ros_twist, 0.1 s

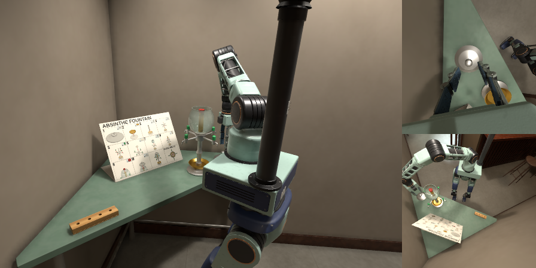R 356 -498 115, 0 0 -100, -82 58 0, 52. Base. Camera -226 706 658, 50 -80 -35, -84 -54 5

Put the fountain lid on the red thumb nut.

twist: {linear: {x: 0.001, y: -0.005, z: -0.010}, angular: {x: 0.00, y: 0.00, z: 0.00}}
gripper: {position: 0.052}
cmd_vel: {linear: {x: 0.000, y: 0.000}, angular: {z: 0.00}}
